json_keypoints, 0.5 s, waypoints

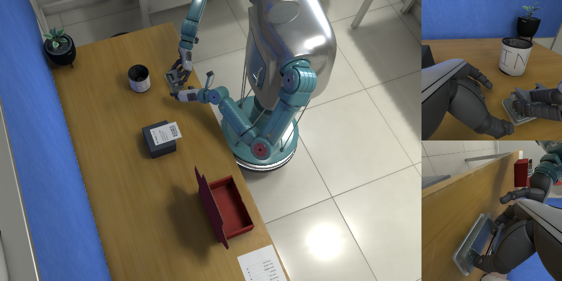R 468 -107 35, 64 12 -76, -17 99 1, 40, tips 14 14 124, 15 93 124, 7 45 63. L 463 -19 49, 12 -70 -71, -99 -15 -2, 48, tips 15 -4 124, 16 -90 125, 6 -44 74. Base. Camera 670 928 1600, -16 -40 -90, -97 25 6
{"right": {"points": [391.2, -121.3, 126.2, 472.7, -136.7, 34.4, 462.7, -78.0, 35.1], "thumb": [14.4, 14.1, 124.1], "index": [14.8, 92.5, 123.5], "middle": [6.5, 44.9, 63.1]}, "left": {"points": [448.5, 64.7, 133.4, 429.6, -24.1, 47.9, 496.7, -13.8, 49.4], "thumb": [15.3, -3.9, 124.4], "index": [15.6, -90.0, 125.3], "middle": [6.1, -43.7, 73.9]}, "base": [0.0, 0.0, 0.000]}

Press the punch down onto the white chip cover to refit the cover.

{"right": {"points": [394.9, -124.4, 121.0, 476.4, -134.7, 30.3, 468.4, -87.2, 30.5], "thumb": [16.3, 34.8, 120.7], "index": [17.3, 56.9, 120.6], "middle": [6.5, 46.1, 60.5]}, "left": {"points": [448.1, 65.1, 133.7, 429.4, -23.7, 48.2, 496.1, -13.4, 49.6], "thumb": [15.1, -4.3, 124.5], "index": [15.6, -89.8, 125.3], "middle": [6.1, -43.6, 73.3]}, "base": [0.0, 0.2, 0.000]}
